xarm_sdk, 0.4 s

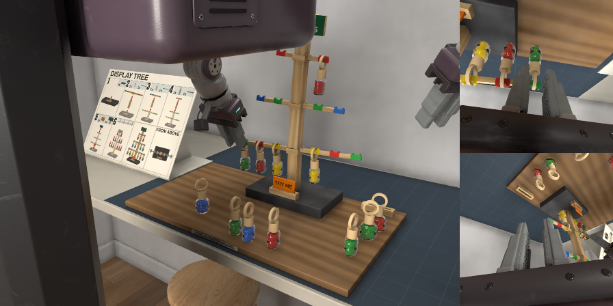R 428 -272 267, 26 43 -87, -83 55 3, 21. L 448 161 143, 50 0 -87, 1 100 0, 21. Base. Camera -295 -415 432, 74 59 -32, 62 -78 -1
right.set_servo_cartesian([428.2, -271.6, 267.3, 178.3, 30.1, -124.4])
right.set_gripper_position(193)
left.set_servo_cartesian([448.2, 161.0, 142.8, 179.8, 29.8, 179.5])
left.set_gripper_position(194)
base.move(0.0, 0.0, 0.0)

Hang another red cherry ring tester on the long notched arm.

right.set_servo_cartesian([466.9, -258.7, 179.0, 178.9, 30.5, -92.9])
left.set_servo_cartesian([416.3, 216.5, 195.6, 179.9, 30.0, 172.1])
base.move(0.1, 0.1, 0.0)
